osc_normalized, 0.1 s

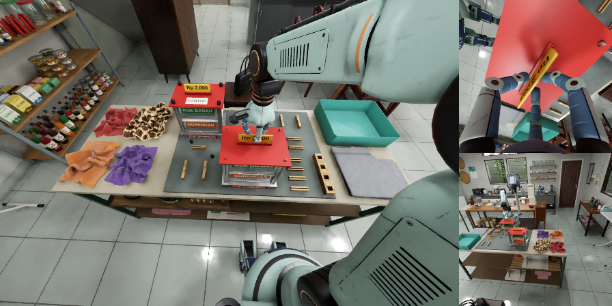R 397 138 1084, -3 -2 -100, 100 0 -3, 24, tips 0 -20 147, 17 10 146, -16 10 146. Base. Camera 43 213 1507, 55 3 -84, 5 -100 0

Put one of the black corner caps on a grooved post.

[0.000, 0.000, 0.000, 0.000, 0.000, 0.000, 0.66, 0.000, 0.000, 0.000, 0.000, 0.000, 0.000, 0.000, 0.000, 0.000, 0.000, 0.000, 0.000]
